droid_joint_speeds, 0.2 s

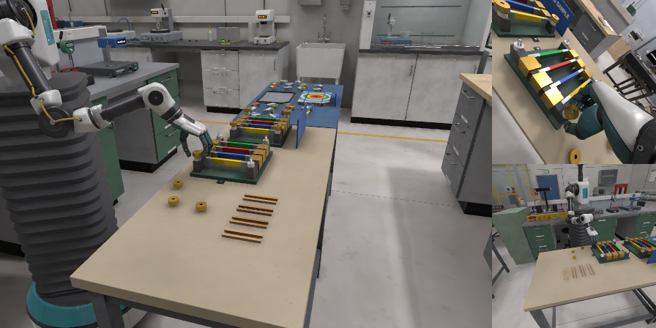R joints 14 18 94 13 -72 8, 518 -351 931, 0 -1 -100, 99 -12 0, 34, tips 15 22 124, 21 71 125, 4 72 125, -12 72 121, -28 75 110. Torso joints 459. Base. Camera 448 -1401 1381, 20 88 -43, 97 -23 -1

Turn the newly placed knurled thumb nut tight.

[0.15, 0.44, -0.21, 1.48, -0.06, -1.66, 0.64, 0.000, 0.000, 0.000, 0.000, 0.000, 0.000, 0.000, 0.000, 0.000, 0.000, 0.000, 0.000, 0.000, 0.000, 0.000, 0.000, 0.000, 0.000, 0.00]
